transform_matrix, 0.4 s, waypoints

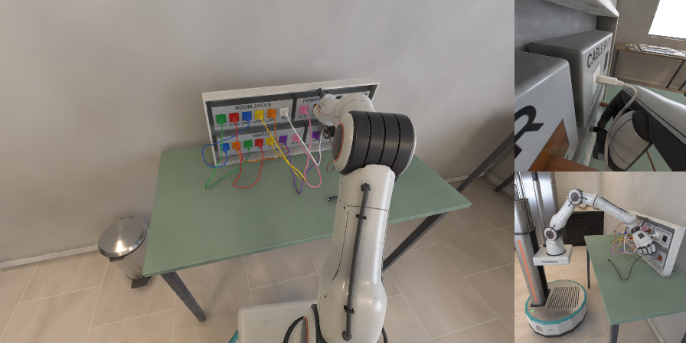R 802 -279 94, 48 3 -88, 7 -100 0, 0, tips 20 53 154, 26 78 157, 9 63 95, -14 60 83, -31 58 76. Base. Camera 24 148 660, 71 -7 -70, -10 -100 0
matrix: 0.877 0.069 0.476 0.802 0.059 -0.998 0.035 -0.279 0.478 -0.002 -0.879 0.094; gripper: 0.000; thumb: 0.020 0.053 0.154; index: 0.026 0.078 0.157; middle: 0.009 0.063 0.095; ring: -0.014 0.060 0.083; little: -0.031 0.058 0.076
base: 0.000 0.000 0.000

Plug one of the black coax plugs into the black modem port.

matrix: 0.874 0.071 0.480 0.802 0.061 -0.997 0.036 -0.279 0.482 -0.002 -0.876 0.095; gripper: 0.009; thumb: 0.025 0.045 0.155; index: 0.025 0.089 0.156; middle: 0.009 0.063 0.102; ring: -0.014 0.058 0.092; little: -0.031 0.056 0.083
base: -0.001 0.000 -0.001
